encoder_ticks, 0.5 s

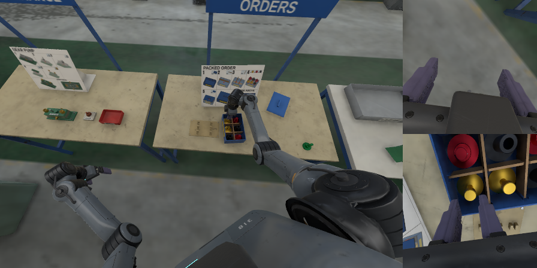R joints 20 13 22 63 -49 -85 -38, 505 -426 103, 0 0 -100, -88 47 0, 29. L joints 21 7 22 76 -14 -99 -9, 527 418 172, 0 0 -100, 0 -100 0, 94. Torso joints 639. Base. Camera 208 -28 926, 31 -18 -93, -51 -86 0
2280,2196,2301,2766,1487,1076,1614,29,2289,2122,2296,2916,1889,927,1948,94,639,0,0,2048

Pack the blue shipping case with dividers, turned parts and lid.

2279,2197,2302,2767,1486,1075,1614,29,2287,2121,2296,2918,1889,926,1948,94,639,-37,-27,2096
